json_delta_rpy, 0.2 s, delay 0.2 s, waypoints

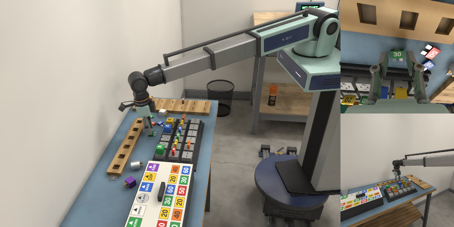R 812 231 854, -9 1 -100, -6 -100 0, 37. Base. Camera 709 1254 1588, 0 -84 -54, -100 3 -6

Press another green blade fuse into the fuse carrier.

{"arm": {"position": {"x": -0.6, "y": 0.0, "z": -17.5}, "rotation": {"roll": -0.5, "pitch": -0.2, "yaw": 0.2}}, "base": {"forward": 0.1, "left": 0.3, "turn_left": 0.0}}
